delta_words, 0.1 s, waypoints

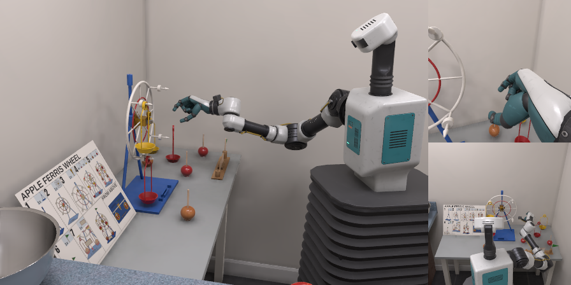R -125 462 1628, -80 59 -12, -52 -57 63, 30, tips 15 15 124, 15 78 126, 6 43 74, -10 40 66, -22 40 59. Base. Camera 738, 1 34 94, 100 -4 0

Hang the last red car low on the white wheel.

R right 2 down 50 away 102 tipnear 25 cw 16 tipleft 6 close 1t500500500i500500500m500500499r500501500l500500500 B500500500
